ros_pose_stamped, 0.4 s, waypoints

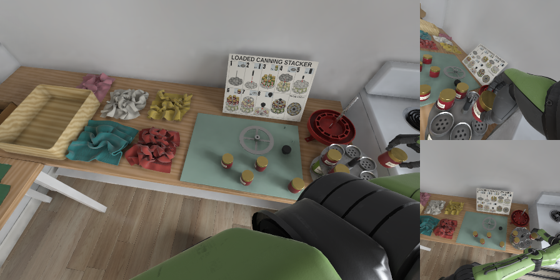R 127 -718 261, 25 12 -96, 97 -3 25, 45, tips 15 15 124, 23 76 125, 6 75 125, -10 42 56. Base. Head -25 57. Camera 115 -30 822, 49 -23 -84, -42 -91 0
pose: {position: {x: 0.1269, y: -0.7185, z: 0.2614}, orientation: {x: 0.704, y: 0.695, z: 0.135, w: 0.046}}
gripper: {position: 0.0454}
thumb: {thumb_x: 0.0153, thumb_y: 0.0150, thumb_z: 0.1243}
index: {index_x: 0.0235, index_y: 0.0757, index_z: 0.1251}
middle: {middle_x: 0.0058, middle_y: 0.0750, middle_z: 0.1254}
ring: {ring_x: -0.0101, ring_y: 0.0424, ring_z: 0.0560}
base: {forward: 0.0000, left: 0.0000, turn_left: 0.000}
head: {pan: -0.437, tilt: 0.996}

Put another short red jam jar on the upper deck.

pose: {position: {x: 0.1212, y: -0.7152, z: 0.2518}, orientation: {x: 0.704, y: 0.697, z: 0.132, w: 0.044}}
gripper: {position: 0.0307}
thumb: {thumb_x: 0.0163, thumb_y: 0.0330, thumb_z: 0.1212}
index: {index_x: 0.0226, index_y: 0.0673, index_z: 0.1235}
middle: {middle_x: 0.0058, middle_y: 0.0659, middle_z: 0.1232}
ring: {ring_x: -0.0100, ring_y: 0.0420, ring_z: 0.0567}
base: {forward: 0.0001, left: 0.0000, turn_left: 0.001}
